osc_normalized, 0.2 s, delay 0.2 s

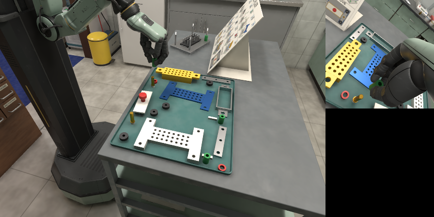R 453 7 1012, 0 -1 -100, 100 5 0, 7, tips 20 42 149, 31 67 150, 8 68 150, -13 51 68. Camera 703 -604 1370, -24 70 -68, 94 34 1

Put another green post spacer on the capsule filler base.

[0.012, 0.261, 0.023, -0.007, 0.002, -0.003, 1.00, 0.000, 0.000, 0.000, 0.000, 0.000, 0.000, 0.000, 0.000, 0.000, 0.000, 0.000, 0.000]
